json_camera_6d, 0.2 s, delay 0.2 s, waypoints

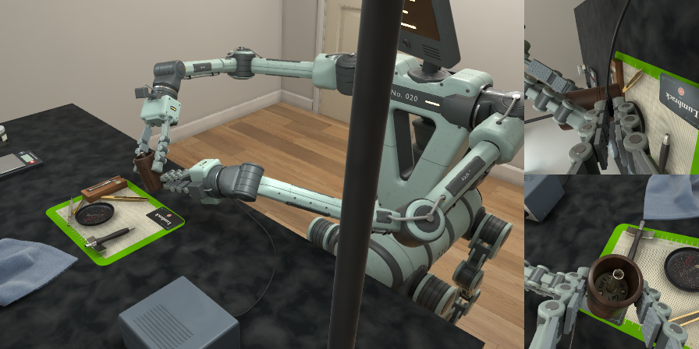R -261 -23 1054, -14 95 -29, -82 6 57, 49. L -209 15 1039, -75 0 66, 32 88 36, 6. Camera 644, -1 -86 -51
{"right": {"position": [-0.261, -0.023, 1.054], "rotation": [-0.556, -0.315, -0.769, -0.820, 0.055, 0.570], "gripper": 0.049}, "left": {"position": [-0.209, 0.015, 1.039], "rotation": [0.582, -0.479, 0.657, 0.318, 0.878, 0.358], "gripper": 0.006}}

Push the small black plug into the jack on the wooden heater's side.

{"right": {"position": [-0.258, -0.023, 1.052], "rotation": [-0.558, -0.314, -0.768, -0.820, 0.068, 0.568], "gripper": 0.040}, "left": {"position": [-0.213, 0.014, 1.041], "rotation": [0.580, -0.478, 0.659, 0.318, 0.878, 0.358], "gripper": 0.000}}
